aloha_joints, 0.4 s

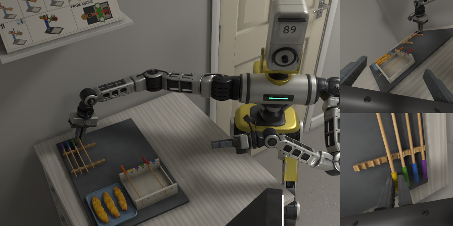R joints 99 105 -94 49 -95 70 -90, 178 -830 42, 20 -31 -93, 51 -78 37, 8. L joints 54 4 -69 112 -138 35 -25, 316 -245 166, 10 -99 -12, -77 -1 -64, 110. Torso joints 307. Base. Camera 1477 -255 1258, -77 -10 -63, -10 99 -4
[0.938, 0.064, -1.210, 1.951, -2.408, 0.606, -0.428, 1.00, 1.727, 1.834, -1.647, 0.853, -1.654, 1.221, -1.564, 0.07, 0.307, 0.000, 0.000, 0.000]

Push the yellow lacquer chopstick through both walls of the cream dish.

[0.938, 0.064, -1.210, 1.951, -2.408, 0.606, -0.428, 1.00, 1.707, 1.897, -1.495, 1.124, -1.744, 1.536, -1.372, 0.00, 0.307, 0.000, 0.000, 0.001]
